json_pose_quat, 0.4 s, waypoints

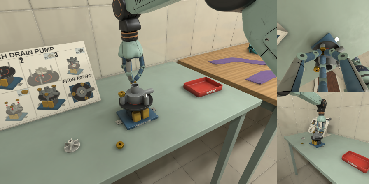R 519 288 154, 0 -1 -100, -73 -68 1, 8, tips 0 -12 147, 11 6 147, -10 6 146. Camera -51 311 422, 86 -6 -51, -10 -99 -5
{"arm": {"position": [0.519, 0.288, 0.154], "rotation": [0.005, 0.917, -0.400, 0.000], "gripper": 0.008, "thumb": [0.000, -0.012, 0.147], "index": [0.011, 0.006, 0.147], "middle": [-0.010, 0.006, 0.146]}}

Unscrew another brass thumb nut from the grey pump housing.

{"arm": {"position": [0.519, 0.288, 0.143], "rotation": [0.004, 0.969, -0.245, -0.001], "middle": [-0.011, 0.006, 0.146]}}
